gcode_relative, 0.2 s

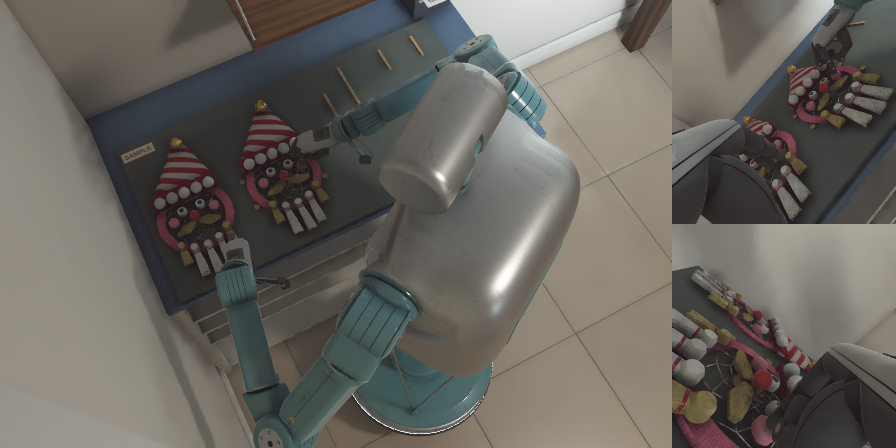R 467 -123 41, 27 23 -94, 72 60 35, 0, tips 21 44 80, 17 47 124, 6 43 74. L 377 209 163, 0 0 -100, -77 64 0, 96, tips 15 12 123, 21 -106 124, 4 -106 125. Base. Camera -78 497 1553, 23 -32 -92, -84 -55 -2

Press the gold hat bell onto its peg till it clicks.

T1 G91 G1 X-0.6 Y0.6 Z-0.2
